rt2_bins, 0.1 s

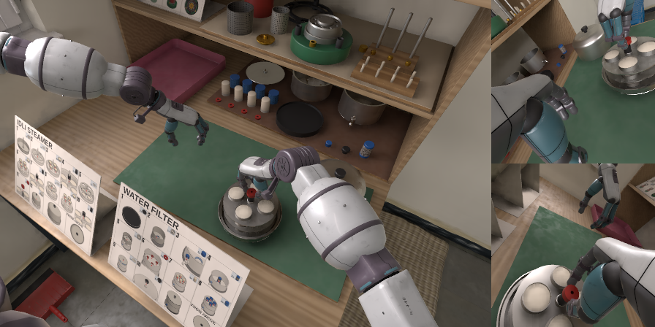R 648 -45 165, 0 1 -100, 20 98 0, 10, tips 15 37 153, 30 78 155, 9 56 86. L 674 245 187, 0 0 -100, -73 68 0, 63, tips 21 -16 153, 34 -100 155, 9 -100 155. Base. Camera 201 -303 926, 53 34 -77, 58 -82 3

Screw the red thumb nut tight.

0 128 128 128 128 128 128 255 129 128 127 128 128 128 128 128 128 128 128 128 128 128 128 119 128 128 128 128 128 128 128 128 128 128 128 128
